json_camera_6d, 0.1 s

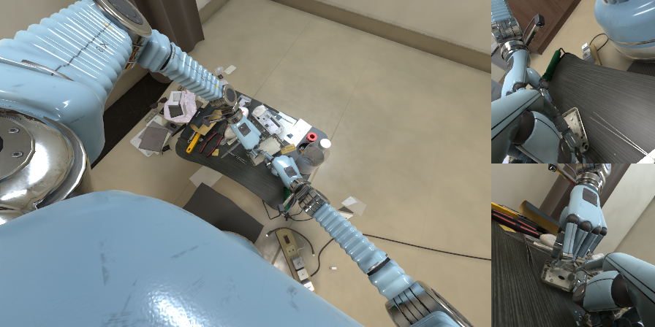R 103 15 696, -18 21 96, -35 -93 13, 0, tips 34 119 86, 32 167 127, 6 63 69, -9 58 62, -21 58 56. L 10 -62 703, -6 11 99, -66 -75 4, 0, tips 18 -75 126, 17 -104 127, 7 -68 81, -9 -63 72, -21 -61 63. Camera 925, 0 -36 -93
{"right": {"position": [0.103, 0.015, 0.696], "rotation": [-0.918, 0.314, -0.244, -0.352, -0.926, 0.134], "gripper": 0.000, "thumb": [0.034, 0.119, 0.086], "index": [0.032, 0.167, 0.127], "middle": [0.006, 0.063, 0.069], "ring": [-0.009, 0.058, 0.062], "little": [-0.021, 0.058, 0.056]}, "left": {"position": [0.010, -0.062, 0.703], "rotation": [-0.749, 0.652, -0.115, -0.660, -0.750, 0.044], "gripper": 0.000, "thumb": [0.018, -0.075, 0.126], "index": [0.017, -0.104, 0.127], "middle": [0.007, -0.068, 0.081], "ring": [-0.009, -0.063, 0.072], "little": [-0.021, -0.061, 0.063]}}

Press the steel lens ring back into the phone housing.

{"right": {"position": [0.107, 0.025, 0.708], "rotation": [-0.925, 0.304, -0.228, -0.351, -0.914, 0.205], "gripper": 0.000, "thumb": [0.034, 0.119, 0.086], "index": [0.029, 0.148, 0.136], "middle": [0.006, 0.063, 0.069], "ring": [-0.010, 0.058, 0.063], "little": [-0.020, 0.058, 0.056]}, "left": {"position": [0.009, -0.062, 0.704], "rotation": [-0.749, 0.652, -0.116, -0.660, -0.750, 0.045], "gripper": 0.001, "thumb": [0.016, -0.075, 0.126], "index": [0.016, -0.103, 0.127], "middle": [0.007, -0.069, 0.082], "ring": [-0.010, -0.063, 0.072], "little": [-0.020, -0.061, 0.063]}}
